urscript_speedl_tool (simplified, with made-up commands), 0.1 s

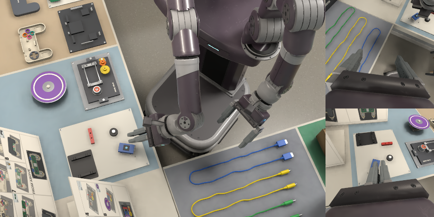R -34 1447 527, -75 66 -1, -20 -21 96, 9. L 276 1416 539, -51 74 -43, -59 7 81, 94. Base. Camera 1521, 4 92 40, 100 -4 0

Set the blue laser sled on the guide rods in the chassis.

right: speedl(in_tool([-0.013, -0.049, -0.029, -0.18, -0.10, 0.67]), a=5)
right: rq_move(229)
left: speedl(in_tool([0.000, 0.000, 0.000, 0.00, 0.00, 0.00]), a=5)
left: rq_move(0)
set_base([0.000, 0.000, 0.00])
